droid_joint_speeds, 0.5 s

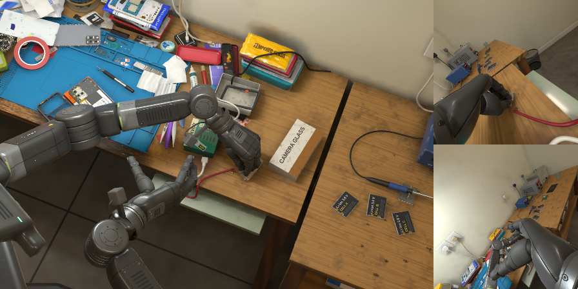R joints 118 26 -77 127 -134 75 -19, 454 85 373, 31 89 -33, 93 -36 -8, 96, tips 15 -12 123, 21 106 124, 4 106 125, -13 107 122, -28 104 102. L joints 71 23 -42 50 85 -62 -45, 697 147 15, 5 -24 -97, -60 77 -23, 0, tips 14 -45 123, 21 -55 126, 4 -51 124, -12 -47 122, -28 -49 109. Torso joints 173. Camera 253 -502 1685, 22 40 -89, 92 -40 5

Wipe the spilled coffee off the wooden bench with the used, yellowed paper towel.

[0.00, 0.00, 0.00, 0.00, 0.00, 0.00, 0.00, 0.00, 0.000, 0.000, 0.000, 0.000, 0.000, 0.000, 0.000, 0.000, 0.000, 0.000, 0.000, 0.000, 0.000, 0.000, 0.000, -0.03, -0.03, -0.03, 0.10, -0.06, 0.04, 0.11, 1.00, 0.000, 0.000, 0.000, 0.000, 0.000, 0.000, 0.000, 0.000, 0.000, 0.000, 0.000, 0.000, 0.000, 0.000, 0.000, 0.000]
